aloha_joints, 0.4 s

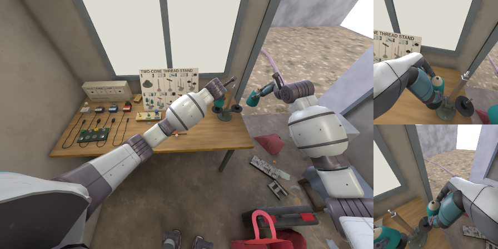R joints 40 35 -22 97 30 -64 71, 821 -265 251, 34 52 -78, 84 -55 0, 29, tips 22 23 153, 22 89 155, 9 56 79. L joints 49 11 -43 89 1 -74 95, 828 -57 204, 37 -47 -80, -79 -62 1, 28, tips 22 -24 153, 22 -90 154, 8 -56 79. Torso joints 557. Base. Camera 117 16 752, 61 13 -78, 20 -98 0
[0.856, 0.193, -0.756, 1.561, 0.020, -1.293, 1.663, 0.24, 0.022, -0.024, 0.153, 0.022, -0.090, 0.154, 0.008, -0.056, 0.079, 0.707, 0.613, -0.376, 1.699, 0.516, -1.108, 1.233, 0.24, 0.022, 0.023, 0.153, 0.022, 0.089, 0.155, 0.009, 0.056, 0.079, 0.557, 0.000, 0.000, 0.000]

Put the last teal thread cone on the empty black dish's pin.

[0.844, 0.194, -0.757, 1.553, 0.013, -1.275, 1.668, 0.11, 0.022, -0.039, 0.150, 0.024, -0.076, 0.152, 0.008, -0.056, 0.079, 0.706, 0.613, -0.376, 1.700, 0.515, -1.110, 1.234, 0.12, 0.024, 0.038, 0.151, 0.024, 0.074, 0.152, 0.009, 0.056, 0.079, 0.558, 0.000, 0.000, 0.000]
